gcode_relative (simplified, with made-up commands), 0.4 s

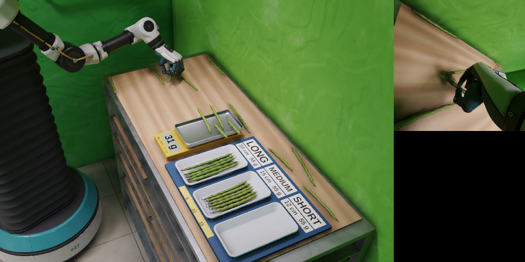R 536 -431 37, -17 -12 -98, 59 -80 0, 0, tips 17 34 106, 19 54 108, 7 43 68, -10 41 60, -22 41 55. Base. Camera -412 -1513 966, 54 54 -65, 71 -71 0

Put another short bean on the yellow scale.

G91 G1 X-15.5 Y-33.1 Z6.7 A-1.0 B0.4 C3.0 S0.0
